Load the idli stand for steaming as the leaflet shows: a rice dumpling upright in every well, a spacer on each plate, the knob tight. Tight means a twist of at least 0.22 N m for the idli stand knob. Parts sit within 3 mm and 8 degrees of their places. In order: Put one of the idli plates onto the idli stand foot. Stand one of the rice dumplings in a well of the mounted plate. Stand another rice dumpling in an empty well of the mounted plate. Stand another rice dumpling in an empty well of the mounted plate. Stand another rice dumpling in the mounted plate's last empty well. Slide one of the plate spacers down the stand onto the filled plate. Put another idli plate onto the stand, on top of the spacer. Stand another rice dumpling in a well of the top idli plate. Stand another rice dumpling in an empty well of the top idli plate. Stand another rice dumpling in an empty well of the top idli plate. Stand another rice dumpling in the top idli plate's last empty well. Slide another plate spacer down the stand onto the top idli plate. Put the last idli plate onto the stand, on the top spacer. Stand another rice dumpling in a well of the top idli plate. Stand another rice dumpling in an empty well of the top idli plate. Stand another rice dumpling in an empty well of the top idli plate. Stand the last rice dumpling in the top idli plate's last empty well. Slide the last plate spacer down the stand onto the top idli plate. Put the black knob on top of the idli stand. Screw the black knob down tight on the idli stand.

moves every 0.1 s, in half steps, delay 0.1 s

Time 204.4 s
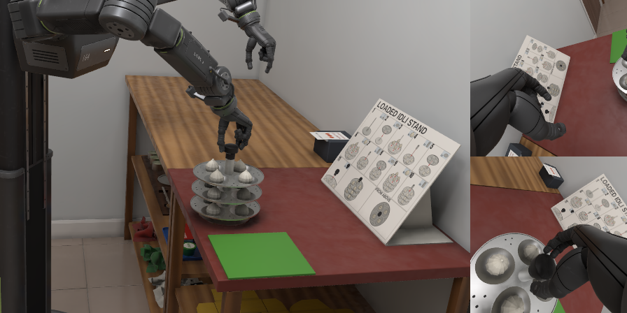C519 R510627631499600499566502575046t512510604i520569606m505569605r491534555l482533550e450545569 L525587685499600500413500550025t512487604i513435605m505463562r492466556l482467550e476540767

R495498497502426499500e486622473 Le502502499
R494498495502406499500
R495500497502384499500
R496498501504398499500
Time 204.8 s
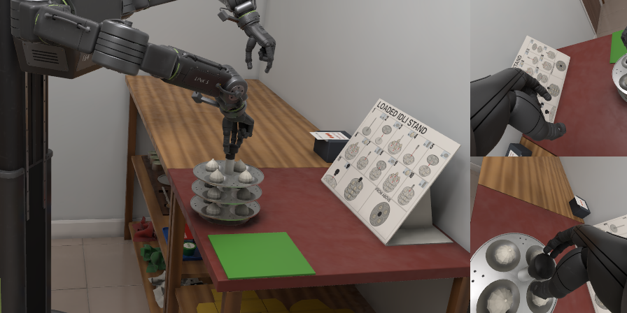C519 R509627631499600498521502598046t512510604i520568606m505569605r491534555l482533550e449563567 L524587685500600500413500550025t512487604i513435605m505463562r492466556l482467550e476540767

R497498505504436499500
hold
hold
hold
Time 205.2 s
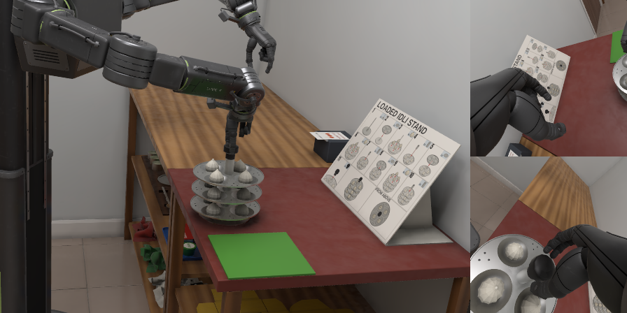C519 R510627632500600500493500600046t512510604i520568606m505569605r491534555l482533550e452567571 L525587685500600500413500550025t512487604i513435605m505463562r492466556l482467550e476540767

hold
R499500496500490500500t500504500i500496499m500496500
R499500496500480500500i500495499
Rt500504500i500495500m500495500
